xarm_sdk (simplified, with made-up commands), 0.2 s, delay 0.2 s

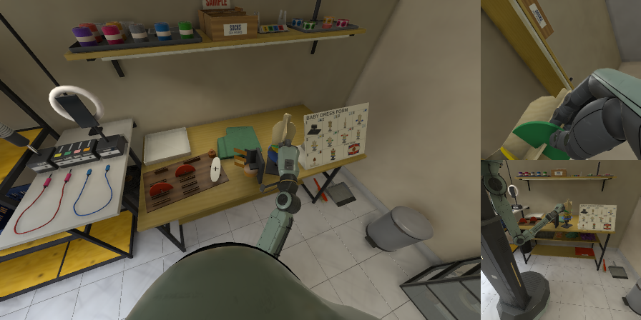R 592 -307 1035, 85 -35 -40, 39 -8 92, 0, tips 19 48 148, 30 66 150, 6 65 150, -14 52 67. Base. Head -11 48. Camera 106 -14 1543, 66 -13 -74, -19 -98 0
arm.set_servo_cartesian([591.9, -307.2, 1034.8, 113.4, 4.0, 69.3])
arm.set_gripper_position(0)
arm.move_thumb(18.8, 48.1, 148.2)
arm.move_index(29.7, 65.7, 150.1)
arm.move_middle(6.2, 65.2, 149.8)
arm.move_ring(-13.6, 52.2, 67.4)
base.move(0.0, 0.0, 0.0)
head.move(-10.9, 47.9)

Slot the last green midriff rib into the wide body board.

arm.set_servo_cartesian([593.0, -307.6, 1029.0, 106.2, 4.1, 68.8])
arm.set_gripper_position(3)
arm.move_thumb(20.4, 78.8, 134.3)
arm.move_index(27.0, 49.3, 143.1)
arm.move_middle(6.5, 50.3, 141.7)
arm.move_ring(-13.6, 52.3, 67.5)
